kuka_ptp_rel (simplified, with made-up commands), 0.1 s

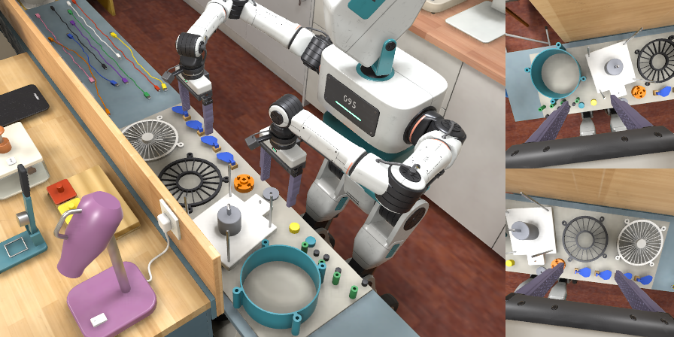R joints 128 60 -117 101 -71 94 -142, 438 -337 231, -1 0 -100, -1 -100 0, 124. L joints 107 21 -84 95 -75 100 -104, 429 52 259, 3 0 -100, 0 -100 0, 100. Torso joints 343. Base. Camera 1010 739 1272, -41 -56 -72, -81 58 1

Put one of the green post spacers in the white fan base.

R: PTP_REL {A1 -2.43, A2 -0.90, A3 -0.39, A4 -2.16, A5 -1.10, A6 -2.06, A7 -0.97}
R: GRIP(91.5)
L: PTP_REL {A1 -0.47, A2 4.07, A3 0.07, A4 4.62, A5 -0.87, A6 -0.39, A7 0.32}
L: GRIP(70.9)
